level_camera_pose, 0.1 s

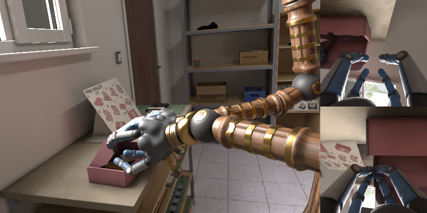R -115 334 939, -91 19 38, -40 -69 -60, 3, tips 0 -11 177, 11 1 177, 0 12 177, -10 0 178. L -142 297 674, -85 33 40, -7 69 -72, 49, tips 0 35 178, 33 1 178, -1 -34 178, -34 -1 178. Base. Camera 454, -2 25 97, 100 8 0
R471584485409519538460431440003t500500500i500500500m500500500r500500500 L464574419415533540493569428049t500500500i500500500m500500500r500500500 B500500500

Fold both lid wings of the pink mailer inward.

R471584485410520538460431440000t501523484i470495477m492466474r535503471 L466569415421545541499567426058t500505501i505499501m501496501r495501501
